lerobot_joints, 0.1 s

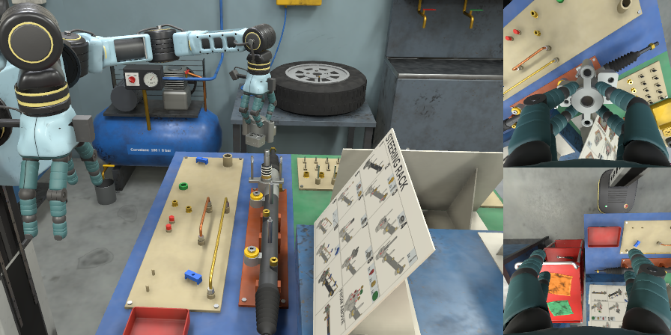R joints 30 121 -4 123 -52 97 116, 309 -361 411, 0 0 -100, 0 100 0, 112, tips 19 -66 131, 19 66 131, -19 66 131, -19 -66 131. L joints 80 53 -71 81 -97 100 86, 536 331 250, -1 0 -100, 51 86 -1, 21, tips 20 18 129, 19 -19 130, -19 -19 130, -19 20 130. Torso joints 864. Base. Camera 594 -893 757, -5 88 -47, 100 6 0
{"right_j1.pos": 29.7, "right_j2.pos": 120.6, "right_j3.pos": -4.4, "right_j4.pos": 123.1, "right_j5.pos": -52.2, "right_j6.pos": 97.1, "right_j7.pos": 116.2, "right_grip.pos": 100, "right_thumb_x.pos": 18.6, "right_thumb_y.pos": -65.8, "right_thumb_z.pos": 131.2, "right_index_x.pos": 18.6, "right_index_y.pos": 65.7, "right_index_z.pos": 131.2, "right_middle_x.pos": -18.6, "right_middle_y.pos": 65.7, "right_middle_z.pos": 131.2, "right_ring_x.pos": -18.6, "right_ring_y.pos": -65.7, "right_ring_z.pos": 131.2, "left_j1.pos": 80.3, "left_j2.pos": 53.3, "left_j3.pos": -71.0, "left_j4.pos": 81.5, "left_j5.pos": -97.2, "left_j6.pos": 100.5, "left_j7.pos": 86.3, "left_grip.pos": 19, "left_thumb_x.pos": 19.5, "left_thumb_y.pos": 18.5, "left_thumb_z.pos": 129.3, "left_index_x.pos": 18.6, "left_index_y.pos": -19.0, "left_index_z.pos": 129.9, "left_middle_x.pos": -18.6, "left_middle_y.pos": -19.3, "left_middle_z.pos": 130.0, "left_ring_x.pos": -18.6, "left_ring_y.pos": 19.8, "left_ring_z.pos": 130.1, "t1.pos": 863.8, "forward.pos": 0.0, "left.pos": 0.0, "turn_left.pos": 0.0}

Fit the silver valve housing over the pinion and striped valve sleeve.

{"right_j1.pos": 30.2, "right_j2.pos": 120.4, "right_j3.pos": -5.1, "right_j4.pos": 123.5, "right_j5.pos": -52.4, "right_j6.pos": 96.9, "right_j7.pos": 116.2, "right_grip.pos": 100, "right_thumb_x.pos": 18.6, "right_thumb_y.pos": -65.8, "right_thumb_z.pos": 131.2, "right_index_x.pos": 18.6, "right_index_y.pos": 65.7, "right_index_z.pos": 131.2, "right_middle_x.pos": -18.6, "right_middle_y.pos": 65.7, "right_middle_z.pos": 131.2, "right_ring_x.pos": -18.6, "right_ring_y.pos": -65.7, "right_ring_z.pos": 131.2, "left_j1.pos": 81.1, "left_j2.pos": 48.6, "left_j3.pos": -71.8, "left_j4.pos": 76.9, "left_j5.pos": -98.5, "left_j6.pos": 99.3, "left_j7.pos": 108.3, "left_grip.pos": 6, "left_thumb_x.pos": 18.5, "left_thumb_y.pos": -2.1, "left_thumb_z.pos": 120.5, "left_index_x.pos": 19.6, "left_index_y.pos": 13.9, "left_index_z.pos": 111.0, "left_middle_x.pos": -17.6, "left_middle_y.pos": 14.7, "left_middle_z.pos": 111.0, "left_ring_x.pos": -17.6, "left_ring_y.pos": -15.2, "left_ring_z.pos": 110.1, "t1.pos": 865.9, "forward.pos": 0.0, "left.pos": 0.0, "turn_left.pos": 0.0}
